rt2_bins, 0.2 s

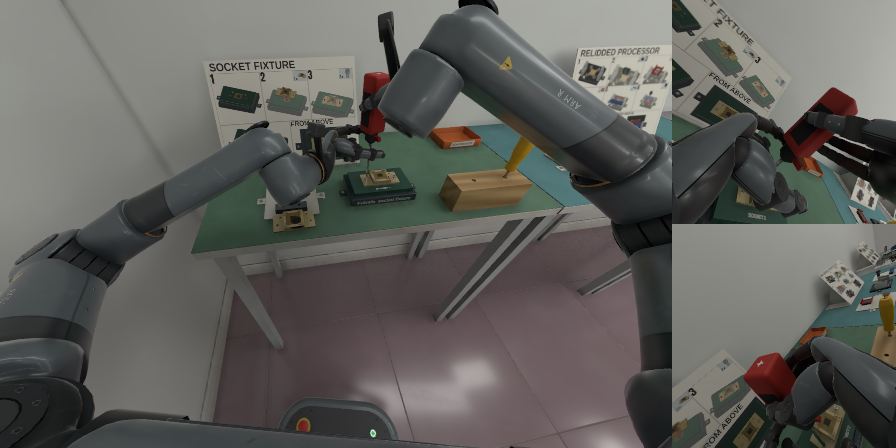R 633 -45 236, 72 55 -44, 59 -81 -3, 36, tips 18 19 124, 26 71 125, 6 71 124, -15 70 121. L 605 -35 163, 36 -92 -15, -93 -37 1, 51, tips 17 -1 124, 28 -94 124, 6 -44 75, -13 -40 67. Base. Camera 131 5 403, 69 5 -73, 7 -100 0

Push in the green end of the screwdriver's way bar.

0 128 128 128 128 128 128 199 128 128 128 128 128 128 128 128 128 128 128 128 137 136 127 128 128 128 124 128 128 128 128 129 129 128 128 128 128 128 128 128 128 128
